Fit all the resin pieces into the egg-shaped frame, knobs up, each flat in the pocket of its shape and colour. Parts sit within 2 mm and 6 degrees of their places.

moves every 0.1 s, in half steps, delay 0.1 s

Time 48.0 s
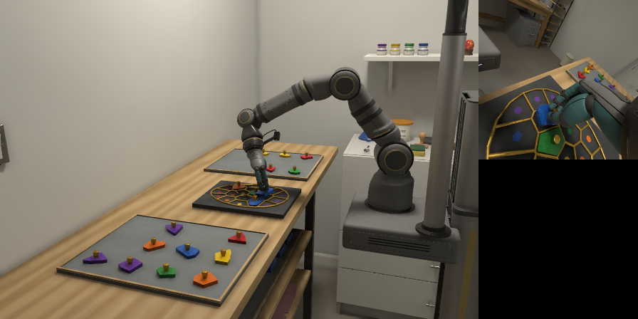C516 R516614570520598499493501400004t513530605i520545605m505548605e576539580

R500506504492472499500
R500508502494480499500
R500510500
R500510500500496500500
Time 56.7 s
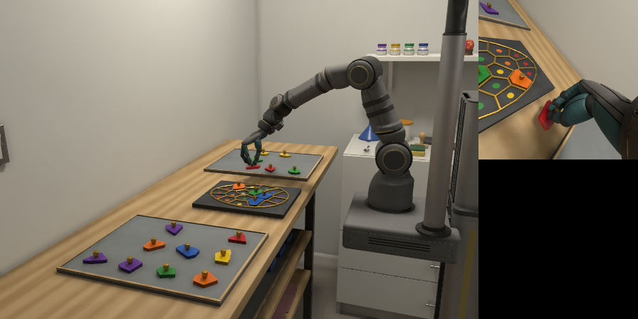C516 R503608611503599486400504507002t513531604i520542605m505549605e589531581

R397502378492520497500m500492497
R402508383494520497500
R413518396494518497500
R436524426496514498500
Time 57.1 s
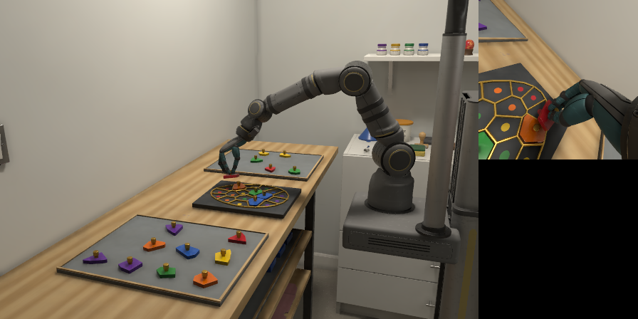C516 R487609592503598482402506517002t512531604i520542605m506550606e582534575

R461526456
R484520482
R495512494
hold
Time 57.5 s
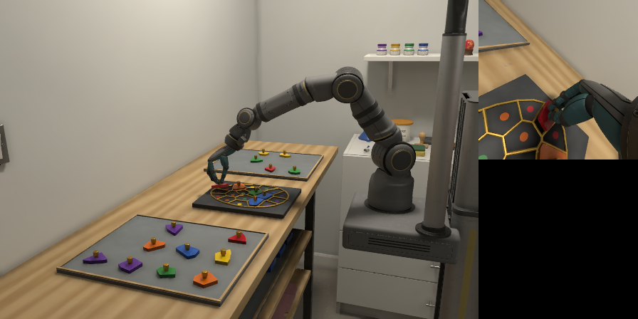C516 R480613584503598481403507521002t512531604i520542605m506550606e576538570

Rt502510496i499498499m499492496
hold
R500500502
hold
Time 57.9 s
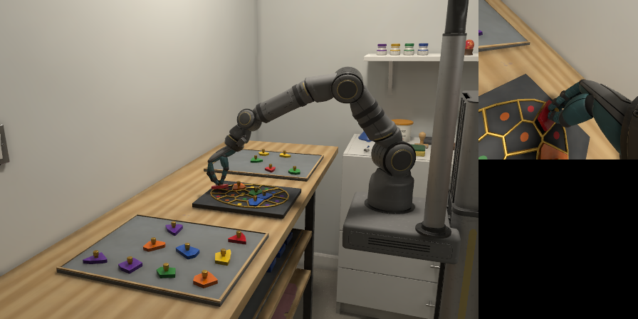C516 R480614584503598481403507521002t513531604i520543605m506549606e576538570

hold
hold
hold
R502498504
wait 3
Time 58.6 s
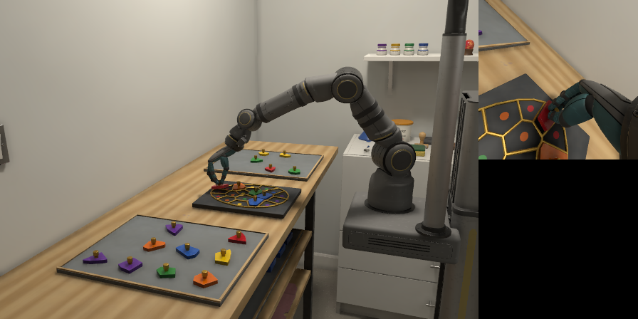C516 R481614584503598481403507521002t513531604i520543605m505549605e576538571

R502506500500500502500
R504510500500498504500
R504512502
R502510502
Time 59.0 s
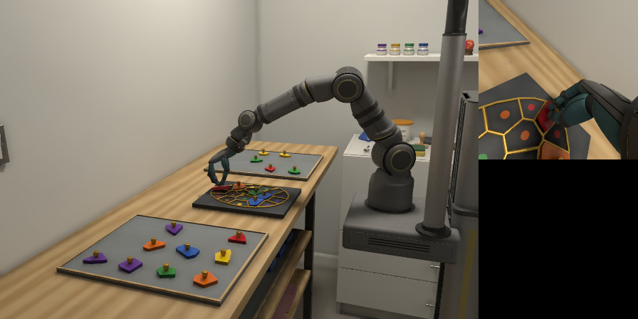C516 R481615584501598481402505521002t513531604i520543605m505549605e576538571

R501506506500500502500
R499504508504500502500
R499504506513500505500
R500506500523500506500
